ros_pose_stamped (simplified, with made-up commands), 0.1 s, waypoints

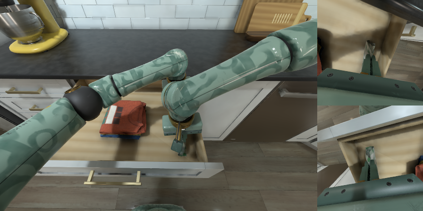R 378 -84 98, -3 -16 -99, 0 99 -16, 3. L 565 -87 99, 12 -17 -98, 0 -99 17, 3. Base. Head 0 50. Camera 193 0 506, 64 0 -77, 0 -100 0
right_pose: {position: {x: 0.3785, y: -0.0844, z: 0.0975}, orientation: {x: -0.002, y: -0.997, z: 0.081, w: 0.016}}
right_gripper: {position: 0.0030}
left_pose: {position: {x: 0.5646, y: -0.0873, z: 0.0989}, orientation: {x: 0.995, y: 0.007, z: 0.059, w: 0.084}}
left_gripper: {position: 0.0031}
base: {forward: 0.0000, left: 0.0000, turn_left: 0.000}
head: {pan: 0.000, tilt: 0.873}

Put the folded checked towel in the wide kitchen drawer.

right_pose: {position: {x: 0.3785, y: -0.0694, z: 0.0825}, orientation: {x: 0.003, y: -0.997, z: 0.073, w: 0.019}}
right_gripper: {position: 0.0004}
left_pose: {position: {x: 0.5646, y: -0.0723, z: 0.0839}, orientation: {x: 0.995, y: 0.010, z: 0.060, w: 0.077}}
left_gripper: {position: 0.0004}
base: {forward: 0.0001, left: 0.0000, turn_left: 0.000}
head: {pan: 0.000, tilt: 0.865}
